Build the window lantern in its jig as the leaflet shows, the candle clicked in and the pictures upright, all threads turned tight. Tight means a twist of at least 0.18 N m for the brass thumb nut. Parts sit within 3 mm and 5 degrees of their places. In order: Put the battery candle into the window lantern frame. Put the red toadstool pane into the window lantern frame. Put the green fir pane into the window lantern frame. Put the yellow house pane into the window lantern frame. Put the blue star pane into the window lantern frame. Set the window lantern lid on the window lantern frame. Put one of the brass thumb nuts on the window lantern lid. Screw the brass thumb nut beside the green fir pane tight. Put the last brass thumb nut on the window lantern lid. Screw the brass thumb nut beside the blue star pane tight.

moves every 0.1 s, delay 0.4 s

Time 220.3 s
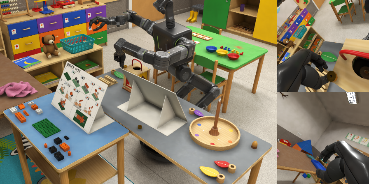C530 R417683807425564485437424488025t515526624i524567626m506567626r490541566l479540560e487685893 L475726732500600500512500401015t518470625i524439625m506440625r490459566l478461560e537684662

L507487497t499499499i500498500
L508491495t498500499i500495500m500495500
L509494494t499499499i500497500m500497500
L510496494t499504499i500493500m500493500
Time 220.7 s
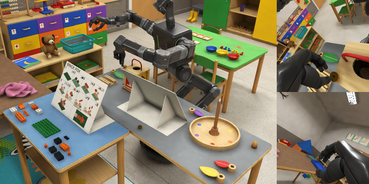C530 R417683806425564485437424488025t515526624i524567626m506567626r490541566l479540560e487685893 L475720731500600500512500401021t517474626i524438625m506438625r490459566l478461560e537681663

L509497494t500501500i500498500m500497500
L507497496t500505500i500495500m500495500
L505498497m500497500
hold
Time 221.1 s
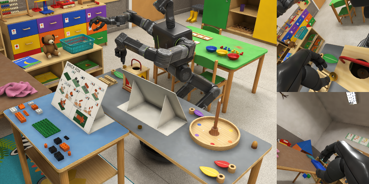C530 R417683807425564485437424488025t515526624i524567626m506567626r490541566l479540560e487685893 L478716729500600500512500401024t515473624i524434625m506434625r490459566l478461560e540680660

hold
hold
L501499500500494500500
L501500500500485500500e510493495
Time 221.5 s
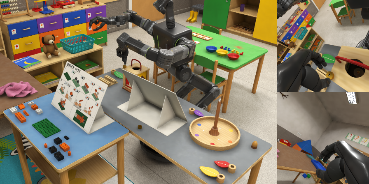C530 R417683807425564485437424488025t515526624i524567626m506567626r490541566l479540560e487685893 L480716727500600500512500401034t515478624i524428625m506428625r490459566l478461560e542680659

L501501499500473500500
L501502498500463500500
L502502499500458501500e523478493
L501502499500457501500
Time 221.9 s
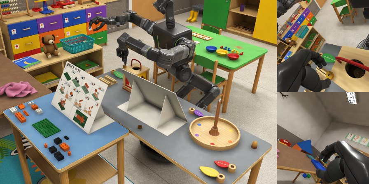C530 R417683807425564485437424488025t515526624i524567626m506567626r490541566l479540560e487685893 L480716728500600500522500402036t515478624i524428625m506428625r490459566l478461560e544679658

L501501500501457500500
L501502500501457500500
L501502500500456500500e496472512
L500502499500455500500
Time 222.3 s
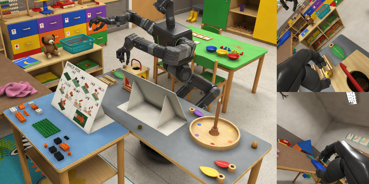C530 R417683807425564485437423488025t515526624i524567626m506567626r490541566l479540560e487685893 L480717727500600499571499430036t515478624i524428625m506428625r490459566l478461560e553670656

L500503499500458501500
L500505499500465501500
L501507499500477500500t500497500m500501500e485490514
L501510500501489500500t500492499i500503500m500503499r500500498l501500499
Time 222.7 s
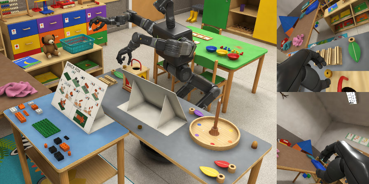C530 R417683807425564485437424488025t515526624i524567626m506567626r490541566l479540560e487685893 L480719727501600500599499485036t515479624i524428625m506428625r490459566l478461560e551660660

L502510500t500498500i500500501m500501500r500501500l501500500
L502507500500500500500t500495499i500503500m500503500r500500499l500500499
L501503500t500503501i500501500m500500501r500500501l500500501
L501501500
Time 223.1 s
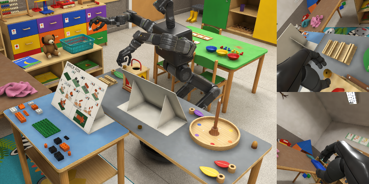C530 R417683807425564485437424488025t515526624i524567626m506567626r490541566l479540560e487685893 L480722727500600500598500521032t515476624i524428625m506429625r490459566l479461559e546656665

Lm500499500
hold
hold
Lt500493500i500505500m500505500
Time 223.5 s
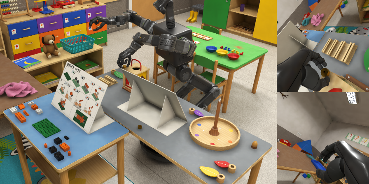C530 R417683807425564485437424488025t515526624i524567626m506567626r490541566l479540560e487685893 L480724727500600500598500521030t515476625i524430625m506430626r490460566l479461560e545657665

hold
Lt500493499i500505500m500505500
Lt500499499i500505500m500505500
Lt500498499i500503500m500502500
Lt501490498i499504499m500503499r500500499l500500499
Lt502480494i499507497m499506497r500500497l501500497
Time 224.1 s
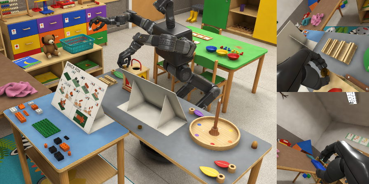C530 R417683807425564485437424488025t515526624i524567626m506567626r490541566l479540560e487685893 L480724727500600500598500521021t515471625i524435625m506435625r490460566l479461560e545657665

Lt502475491i498510496m499509495
Lm499508496r500500497l501499497
Lt503477492i498511496m500509496r500500497l501500497
L500498499500504500500
L500498499500511500500r500500497l500500498
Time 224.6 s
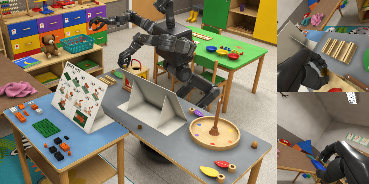C530 R417683807425564485437424488025t515526624i524567626m506567626r490541566l479540560e487685893 L480724727500600500598500521017t515469624i524436625m506438625r490460564l479461558e545657665

L501498498500521500500m500508497r500500497l500500498
L501498498500530500500
L501498498501535501500t500478492i499513496r500499497l500499498e519512485
L500499498501537501500
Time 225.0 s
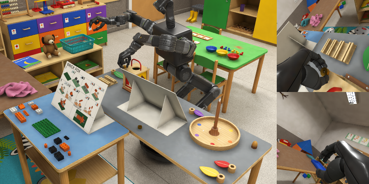C530 R417683807425564485437424488025t515526624i524567626m506567626r490541566l479540560e487685893 L480724727500600500599500514017t515469624i523436625m506438624r490460561l479461555e546658664

L500498498500534501500t494479493i498514496
L500498499500527501500
L500498499501517501500t488480492i498515495m500504498r500499499l500499499
L500498499501508500500
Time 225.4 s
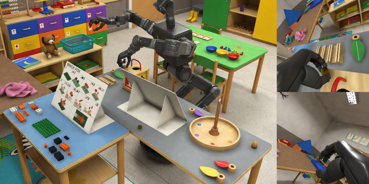C530 R417683807425564485437424488025t515526624i524567626m506567626r490541566l479540560e487685893 L480724726500600500594500467015t522467624i524435625m506440624r490459557l479460552e553663658

L500498500500503500500t485481492m501502499r499499499l500499499
hold
L501498500t484480492r499499499
Lt493488496i499509497m500502499r500499500
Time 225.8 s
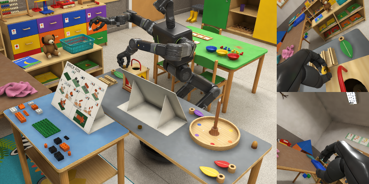C530 R417683807425564485437424488025t515526624i524567626m506567626r490541566l479540560e487685893 L479724726500600501583500444013t525466624i524434625m505441624r490458556l478459551e554668656

Lt499498500i500502500m500501500r501500500
L501497500t501500500i500499500m500499500
Lt500501500i500499500m500498500
Lt499501500i499498500m500497500
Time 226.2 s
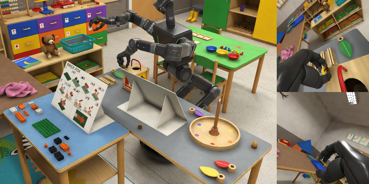C530 R417683807425564485437424488025t515526624i524567626m506567626r490541566l479540560e487685893 L479724726500600501582500443014t524467624i525434625m506441624r490458556l478458551e554668656

Lt499502500i500498500m500497500
L502497499t496508500i500494500m500491501r499501502l500501502
L501491499t492509500i500496500m500489501r499501504l500501503
L501485499t492506500i499498500m501493501l501502506
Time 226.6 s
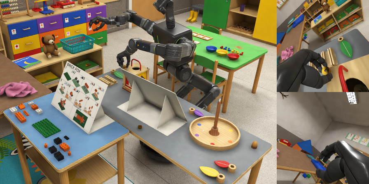C530 R417683807425564485437424488025t515526624i524567626m506567626r490541566l479540560e487685893 L479724726500600501582500443019t526470625i525432626m505439624r491458556l478458551e554668656

L502481500t494502500i499501500r500501506l500500504
L502484500l500500502
L501491500t498500500r500501505l500500502
L501497500r500500502
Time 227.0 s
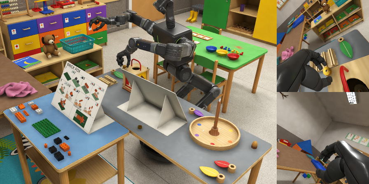C530 R417683807425564485437424488025t515526624i524567626m506567626r490541566l479540560e487685893 L479721726500600501582500443034t519478625i524428626m506429625r490459560l478460554e554667656

Lr500500502
Ll501500501
Ll501500501
hold
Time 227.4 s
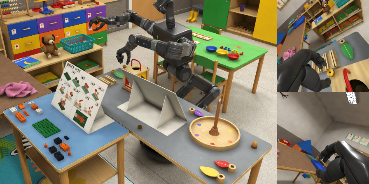C530 R417683807425564485437424488025t515526624i524567626m506567626r490541566l479540560e487685893 L479717726500600500582500443034t515478625i524429626m506429625r490460565l478460558e554665656

L501495500l500501501e500495502
L501489500
L501478499
L502468499
L502462499
L501462500e501484507
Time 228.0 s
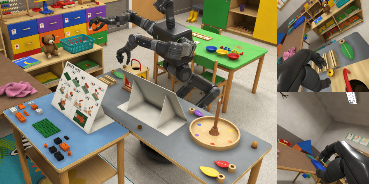C530 R417683807425564485437424488025t515526624i524567626m506567626r490541566l479540560e487685893 L479716726500600501582500443034t515478625i524429626m506429625r490460566l479461559e555664657

L501470500
L501479500
L501489500
hold
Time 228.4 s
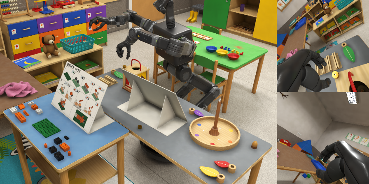C530 R417683807425564485437424488025t515526624i524567626m506567626r490541566l479540560e487685893 L479702726500600501582500443034t515478625i524429626m506429625r490460566l478461559e556659658

hold
hold
B499502499
B496507497
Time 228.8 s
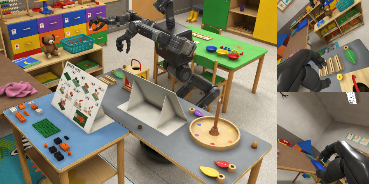C530 R417683807425564485437424488025t515526624i524567626m506567626r490541566l479540560e487685893 L479695726500600501582500443034t515478625i524429626m506429625r490460566l478461559e556657659

B493514493
B490520490
B488526487
B485531485
B482537482
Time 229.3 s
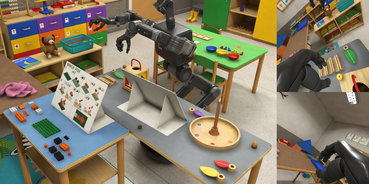C530 R418684807425565486436424489025t515526624i524567626m506567626r490541566l479540560e491685892 L480695726500600500582500442034t515478625i524429626m506429625r490460566l478461559e558657657

L502499499 B480541480
B478547477
B476551475
B474555473
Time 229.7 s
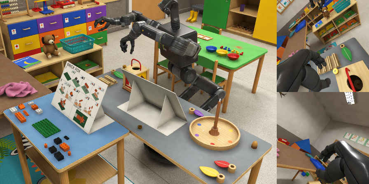C530 R430683805424564489436424491025t515526624i524567626m506567626r490541566l479540560e507685887 L488695721500600501579500439034t515478625i524429626m506429625r490460566l478461559e564657650

B473558472
B472562470
B471564469
B469566468
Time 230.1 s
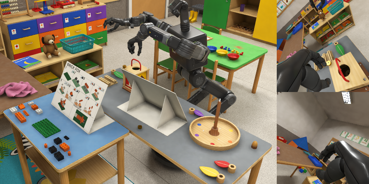C530 R450683801424564494436424496025t515526624i524567626m506567626r490541566l479540560e533685877 L502695714500600500575500434034t515478625i524429626m506429625r490460566l478461559e573657637

B469566468
B469568467
B468569466
B469567467
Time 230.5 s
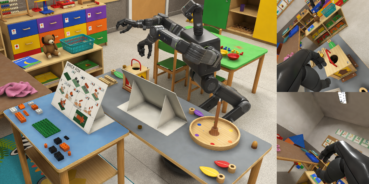C530 R474683794424564501436424501025t515526624i524567626m506567626r490541566l479540560e565685862 L519695702500600500569500427034t515478625i524429626m506429625r490460566l478461559e582657619

B469566468
B470565468
B470563469
B472561470
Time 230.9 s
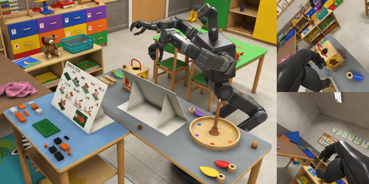C530 R501683784424564508436424508025t515526624i524567626m506567626r490541566l479540560e598685843 L536695688500600501561500421034t515478625i524429626m506429625r490460566l478461559e591657599

B474557473
B475554474
B477549476
B479544478
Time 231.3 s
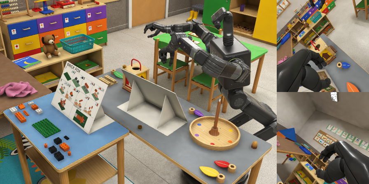C530 R525683773425564515437423514025t515526624i524567626m506567626r490541566l479540560e626685822 L551695674500600501554500416034t515478625i524429626m506429625r490460566l478461559e597657581

B481538481
B483534483
B486529486
B489523489
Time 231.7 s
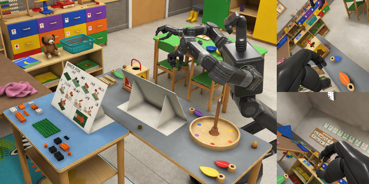C530 R544683761426564521438423518025t515526624i524567626m506567626r490541566l479540560e647685804 L562695660500600501547501412034t515478625i524429626m506429625r490460566l478461559e601657565

B492517492
B495511495
hold
hold
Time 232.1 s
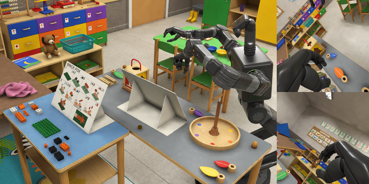C530 R555683753427564525439423521025t515526624i524567626m506567626r490541566l479540560e660685793 L569695652500600501543500410034t515478625i524429626m506429625r490460566l478461559e603657556

hold
hold
hold
hold
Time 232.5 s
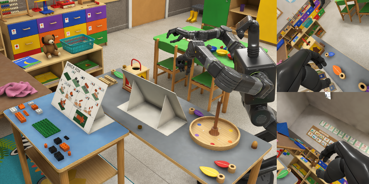C530 R558683751428564525440423522025t515526624i524567626m506567626r490541566l479540560e662685790 L571695649500600501542501409034t515478625i524429626m506429625r490460566l478461559e603657553

Lt500501500i500499500
Lt500507501i499491502m499508495
Lt500519502i496479502m499522480
Lt500528500i495471499m499524464
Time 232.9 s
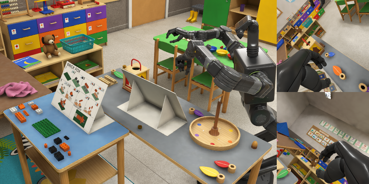C530 R557683751428564525439424522025t515526624i524567626m506567626r490541566l479540560e662685790 L570695650500600500542500409034t515478625i524429626m506429625r490460566l478461559e603657553

Lt500527497i494476496m500517459
Lm500507474
Li497495498m501502489
Li498498499m501500494
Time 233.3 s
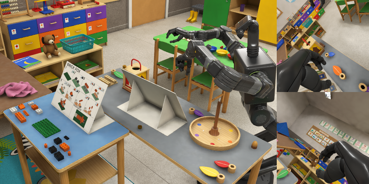C530 R557683751428564525439424522025t515526624i524567626m506567626r490541566l479540560e662685790 L570695650500600500542500409046t515491627i521413628m506445612r490460566l478461559e603657553

hold
L499498497500499500500t500499500i499500500
L495496494501498499500
L488492488503495498500t500496501i500501500
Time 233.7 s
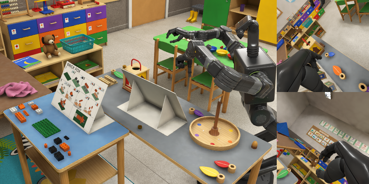C530 R558683751428564525439424522025t515526624i524567626m506567626r490541566l479540560e662685790 L570695650500600500542500409071t515512623i516396624m506457578r490460566l478461559e603657553

L480487480504492496500t500497501i500502501
L472483472505489495500t500494501i500504501
L465479466506486494500t500494502i500506502
L462477464507484493500t500483502i500517503m500500498r500499498l501499499e505503492
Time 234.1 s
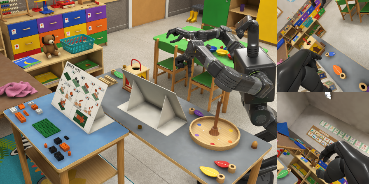C530 R558683751428564525439424522025t515526624i524567626m506567626r490541566l479540560e662685790 L569694649501600501544501410070t515511623i515396624m506456574r490460566l478461559e604658552

L461476463507484492500t500496500i500504500m499500500r500499500l501500500e503499497
L460476463507484493500t500495499i500505499m500500501e501498500
L461477463506484493500t500498500i500502500m500500501r500501500
L462480463506484493500t500503499i500497499r500501500
